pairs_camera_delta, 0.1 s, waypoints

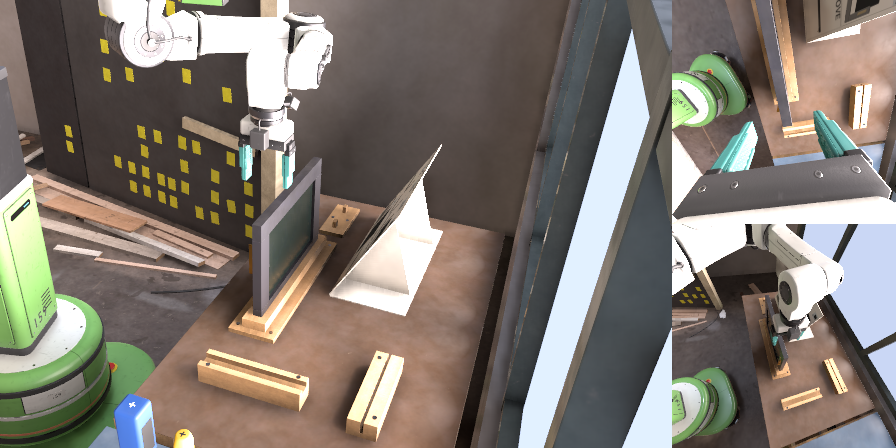R -141 -97 1330, -5 86 51, 95 21 -25, 80. Base. Camera 970, 6 -86 -51

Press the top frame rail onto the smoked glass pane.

done
